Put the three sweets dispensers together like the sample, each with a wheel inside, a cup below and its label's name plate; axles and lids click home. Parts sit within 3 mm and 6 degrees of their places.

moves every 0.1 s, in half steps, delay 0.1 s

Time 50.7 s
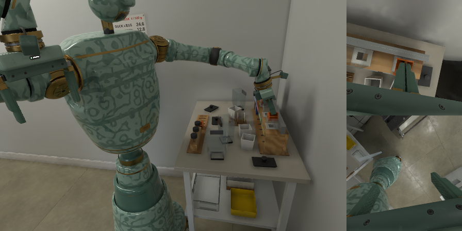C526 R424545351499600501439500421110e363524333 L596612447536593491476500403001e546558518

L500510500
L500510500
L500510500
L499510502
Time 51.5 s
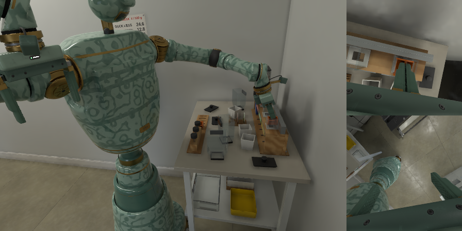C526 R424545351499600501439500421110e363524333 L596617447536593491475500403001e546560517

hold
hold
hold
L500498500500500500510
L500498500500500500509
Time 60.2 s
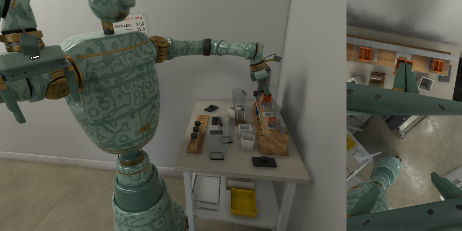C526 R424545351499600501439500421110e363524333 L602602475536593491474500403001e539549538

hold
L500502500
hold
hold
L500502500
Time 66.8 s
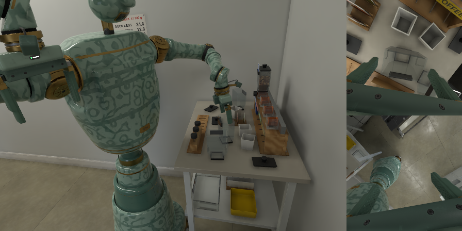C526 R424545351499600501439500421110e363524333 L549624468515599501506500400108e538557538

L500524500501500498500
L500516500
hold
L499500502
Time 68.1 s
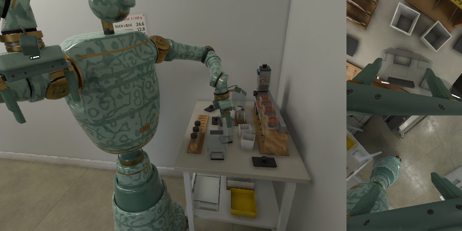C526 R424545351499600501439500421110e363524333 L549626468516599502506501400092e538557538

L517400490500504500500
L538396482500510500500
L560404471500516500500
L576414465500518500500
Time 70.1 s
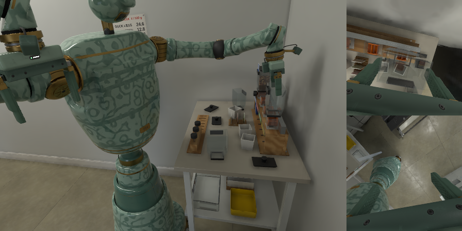C526 R424545351499600501439500421110e363524333 L596586448516599496475500403092e550549509

L499514502
L501508503
L503504503
L496502498
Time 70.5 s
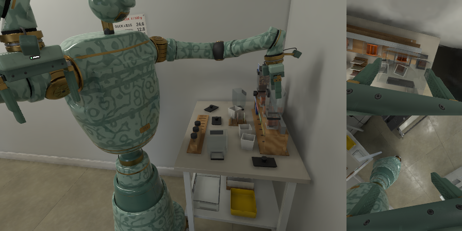C526 R424545351499600501439500421110e363524333 L596589448516599496475500403092e550550510

L491500496
L496500494
L504498495
L503498503
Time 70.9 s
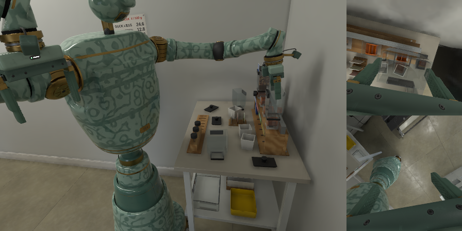C526 R424545351499600501439500421110e363524333 L596589447516599496475500403092e550550509

L495500511500498500500
L497502507
L500502500
L502502496
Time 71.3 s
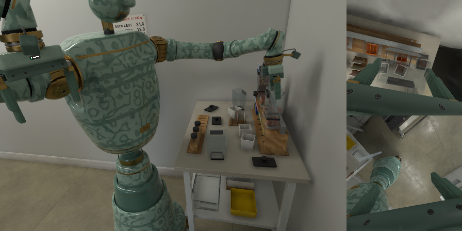C526 R424545351499600501439500421110e363524333 L596589448516599496476500403092e550550510

hold
hold
hold
hold
L500498500500500500517
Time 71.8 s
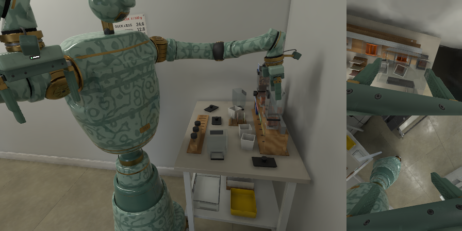C526 R424545351499600501439500421110e363524333 L596590448516599496476500403092e550550509

hold
hold
L497500501
L497496501
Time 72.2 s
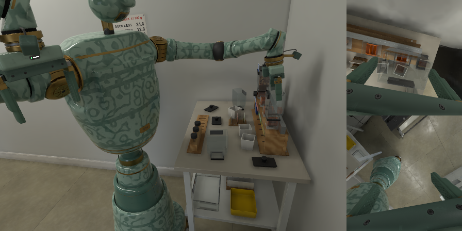C526 R424545351499600501439500421110e363524333 L596590448516599496476500403109e550550509

L495478502
L490458502500502500500
L476450501500508500500
L457456499502516501500
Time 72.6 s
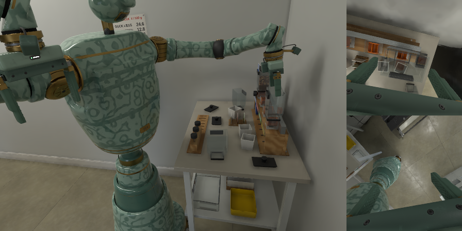C526 R424545351499600501439500421110e363524333 L593582448515599496473500404109e550547510

L435484494504528502500
L418516489503540503500
L414536487502548505500
L419540487503554503500
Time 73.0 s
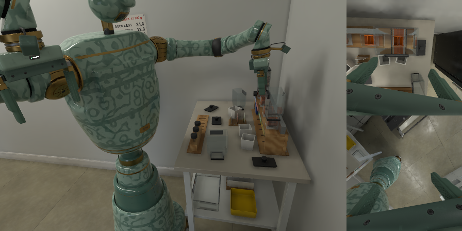C526 R424545351499600501439500421110e363524333 L577584446513599494448501414109e549548515

L423542487501556503500
L428542486500556504500
L428544486500558504500
L430544485499556502500
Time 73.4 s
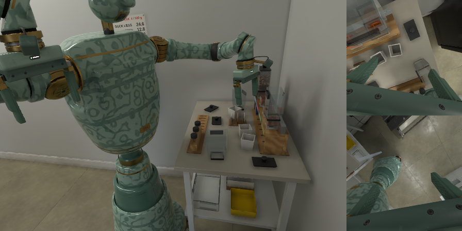C526 R424545351499600501439500421110e363524333 L561593443507599490417501444109e547554518

L432544486497556501500
L429544487497556501500e487542499
L429548487497554501500
L429552487497550501500
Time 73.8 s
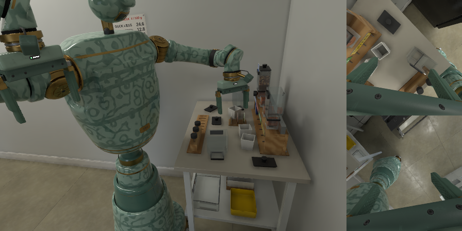C526 R424545351499600501439500421110e363524333 L546603440502599487402500482109e545563518

L432558486498546499500
L437560488496540498500
L456556492496526500500
L477544497497512501500
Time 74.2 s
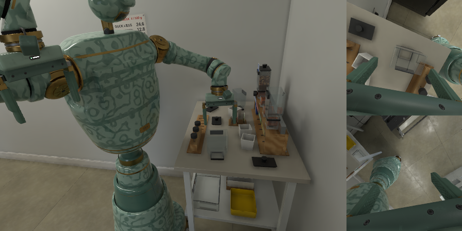C526 R424545351499600501439500421110e363524333 L533616437498599485401500511109e541572517

L492524499500504500500
L496508500
L500500500500500500500
hold
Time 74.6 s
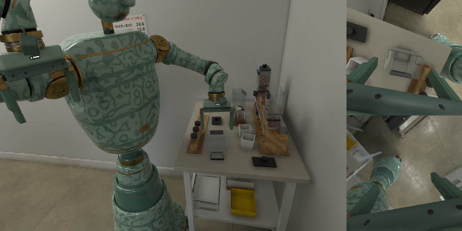C526 R424545351499600501439500421110e363524333 L532619437498599485401500514109e540574517

hold
L499512502
L500524500
L500532500
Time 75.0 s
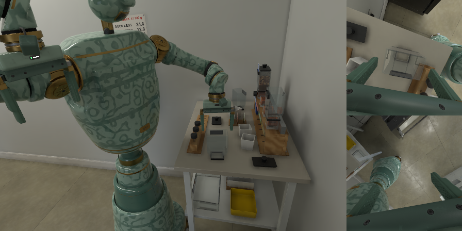C526 R424545351499600501439500421110e363524333 L532621437498599485401500514109e539575517

L500534500
L499530502e486522503
L499522502
L499512502
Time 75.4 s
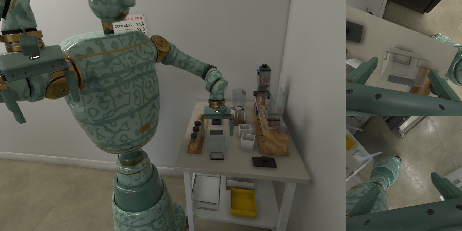C526 R424545351499600501439500421110e363524333 L532628437498599485401500514109e537579517

hold
hold
hold
L500498500500500500478
hold
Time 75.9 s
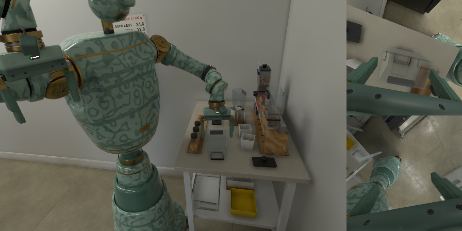C526 R424545351499600501439500421110e363524333 L532628437498599484401500514107e536580517

hold
hold
L500486500
L500464500
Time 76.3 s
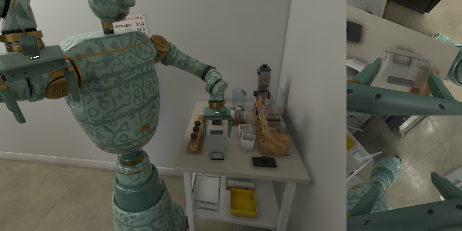C526 R424545351499600501439500421110e363524333 L532627437498599485401500514092e537579517

L505436504500496500500
L515412515503488499500
L533408529502478501500
L553422544502466501500
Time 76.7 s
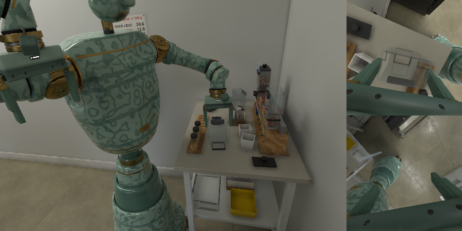C526 R424545351499600501439500421110e363524333 L536611440499599485400500505092e542569519

L565436556504456502500
L567446557504452502500
L566452554502450501500
L566456554503448499500
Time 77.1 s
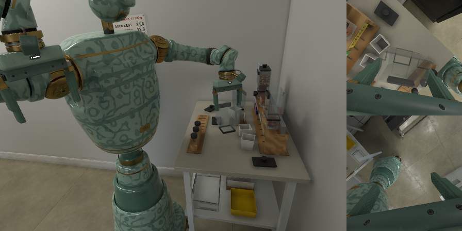C526 R424545351499600501439500421110e363524333 L550599452503599488405499470092e542557530

L563456555503446499500
L563458555503446499500
L563458555501446498500
L564456554501446498500
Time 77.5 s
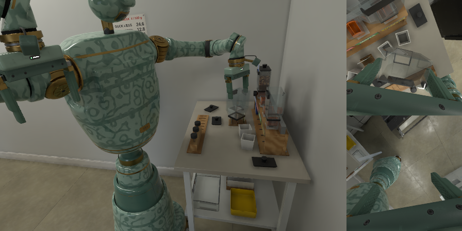C526 R424545351499600501439500421110e363524333 L564590464508599491425500434092e540549537

L565456552499448497500
L570456550499450497500
L577456548499452497500
L585458541497456497500
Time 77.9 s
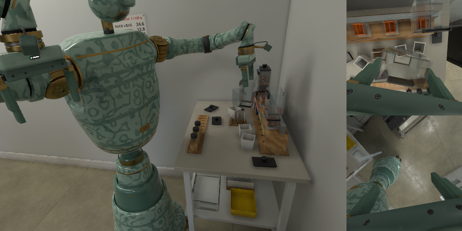C526 R424545351499600501439500421110e363524333 L580580475512599494455500411092e539544539

L595474523497462497500
L602498500499474497500
L587522485502486496500e529524436
L553540483502494496500e515530459
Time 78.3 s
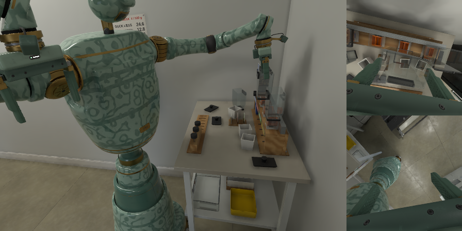C526 R424545351499600501439500421110e363524333 L600579477514599496475499403092e544546529

L519540491
L503518497
hold
L499500497
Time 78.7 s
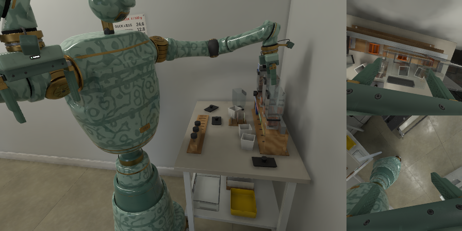C526 R424545351499600501439500421110e363524333 L603584476515599496476500403092e545549527

hold
L498504499
L496512498501500498500
L494516498
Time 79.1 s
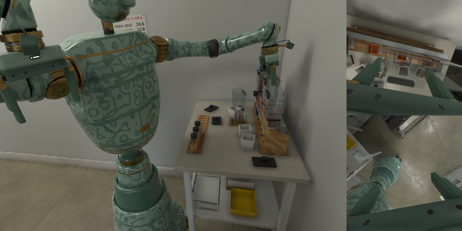C526 R424545351499600501439500421110e363524333 L603586475516599497476501403092e545549527

L496516498
L501512503502500501500
L505506504
L502502501
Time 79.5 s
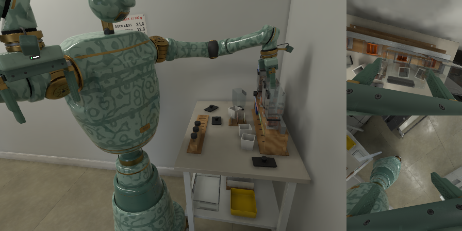C526 R424545351499600501439500421110e363524333 L603589476516599497476501403092e545550527

L491500496
L490500493
L501500494
L504500500
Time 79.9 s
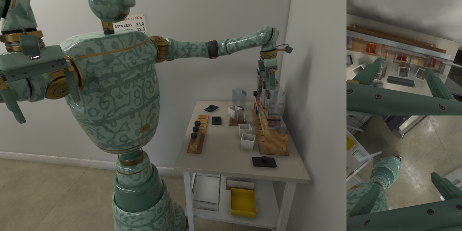C526 R424545351499600501439500421110e363524333 L602589475516599498476502403092e545551527

L499498508
L496500509
L499502502
L501502498
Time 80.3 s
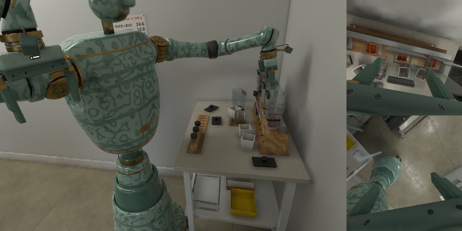C526 R424545351499600501439500421110e363524333 L602590476516599497476501403092e544551527

hold
hold
hold
L500502500500500500510
L500502500500500500508
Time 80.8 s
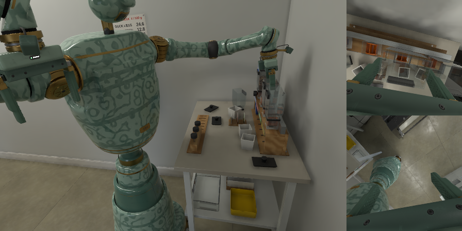C526 R424545351499600501439500421110e363524333 L602590475516599497476501403092e544551527

hold
hold
L497486501
L493466501
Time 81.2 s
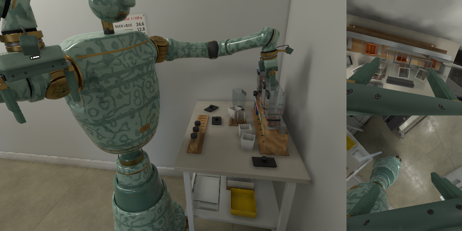C526 R424545351499600501439500421110e363524333 L602589475516599497476501403100e545551527

L488446503
L481430505500504500500
L470444515502516501500
L456476536506534501500
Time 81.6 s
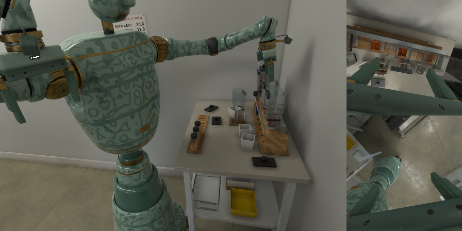C526 R424545351499600501439500421110e363524333 L598577477516599497471502404100e544545530

L459508554508548501500
L472524566508554501500
L484530567507558503500
L490532563509560504500
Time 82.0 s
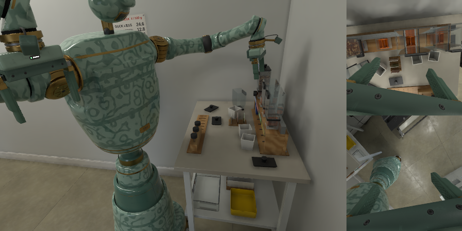C526 R424545351499600501439500421110e363524333 L592580490514599497437507423100e537545542

L492530560510562502500
L491526557508562501500
L491526557508562501500
L493526556508564501500
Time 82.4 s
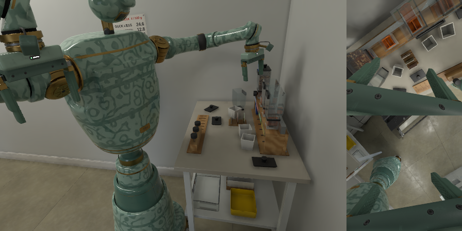C526 R424545351499600501439500421110e363524333 L590587502511599498409509460100e530541551

L494526554507564503500
L495524552506564502500
L495524552506564501500
L494524554506564501500
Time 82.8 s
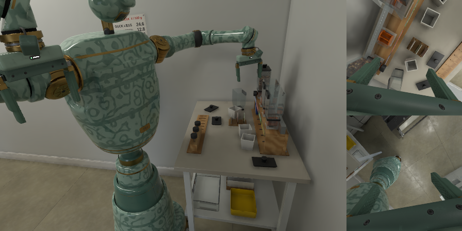C526 R424545351499600501439500421110e363524333 L589593514508600499401508508100e525537556

L494524554506564502500
L496526555506566502500
L499526558506566502500
L500526561504564502500
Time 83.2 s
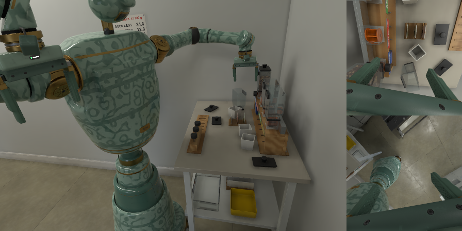C526 R424545351499600501439500421110e363524333 L588598526505600499416505554100e521533559

L502526562504562502500
L505528561504562502500
L506532563503562503500
L504536567503562503500
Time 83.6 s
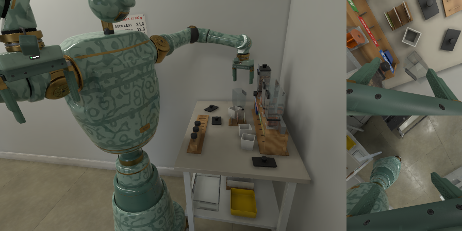C526 R424545351499600501439500421110e363524333 L589605540502600500450501586100e520533560

L504540567502556501500
L505546565502552501500
L505548554502542501500
L506544533502524501500
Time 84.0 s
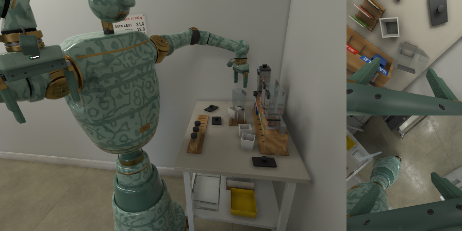C526 R424545351499600501439500421110e363524333 L590615553500600500485500599100e522536559

L504532517500512500500
hold
L499502502
hold
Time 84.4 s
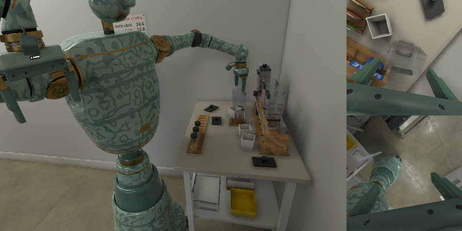C526 R424545351499600501439500421110e363524333 L590619556500600500491500600100e523538558

hold
L498510499502500501509
L497522501
L499530502502500501500
L499532502
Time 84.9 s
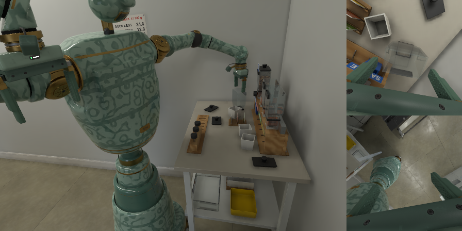C526 R424545351499600501439500421110e363524333 L590622556499600501491499600109e524539557

L500530500
L500522500
L500512500
hold
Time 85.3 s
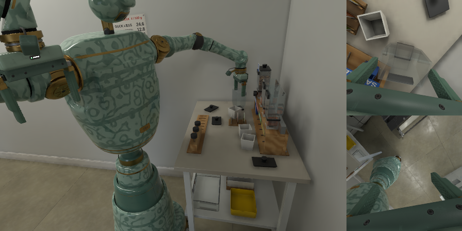C526 R424545351499600501439500421110e363524333 L590628556499600501491499600109e525542555

hold
hold
L498498499500500500478
hold
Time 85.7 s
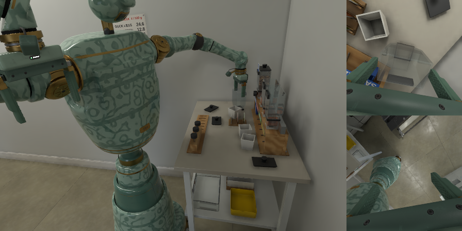C526 R424545351499600501439500421110e363524333 L590628556499600501491499600091e525542556

hold
hold
L500486500
L500462500
L499436497500492500500
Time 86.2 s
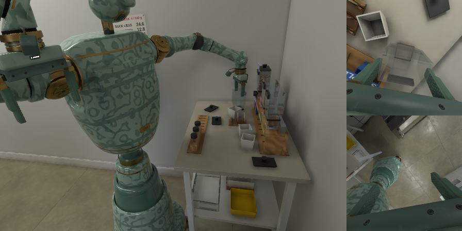C526 R424545351499600501439500421110e363524333 L590626556499600501491499600092e525540556

L498418490500478500500
L494418478500462500500
L493432465500446500500
L494448458500438500500
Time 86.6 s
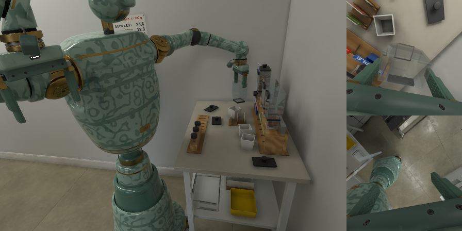C526 R424545351499600501439500421110e363524333 L589610552500600501470499595092e521533559

L495456456498432499500
L494460458498430499500
L493464460499430502500e497498501
L493466460499430502500e500502500
